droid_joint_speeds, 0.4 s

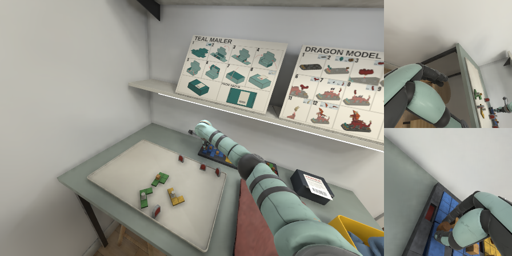R joints 69 54 -41 48 64 -97 104, 661 -513 36, -3 1 -100, 36 -93 -2, 4, tips 13 28 104, 13 53 105, 6 37 56. L joints -58 9 37 137 155 -80 46, 164 295 115, 35 -92 15, -85 -24 47, 81, tips 13 10 103, 18 -89 104, 3 -90 105. Torso joints 165. Base. Head -33 18. Camera 196 -50 525, 71 -51 -49, -52 -84 12

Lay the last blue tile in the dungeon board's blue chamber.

[0.01, 0.02, 0.02, 0.04, 0.03, -0.07, 0.02, 1.00, 0.000, 0.000, 0.000, 0.000, 0.000, 0.000, 0.000, 0.000, 0.000, 0.00, 0.00, 0.00, 0.00, 0.00, 0.00, 0.00, 0.00, 0.000, 0.000, 0.000, 0.000, 0.000, 0.000, 0.000, 0.000, 0.000, 0.000, 0.000, 0.000, 0.000, 0.00, 0.00]
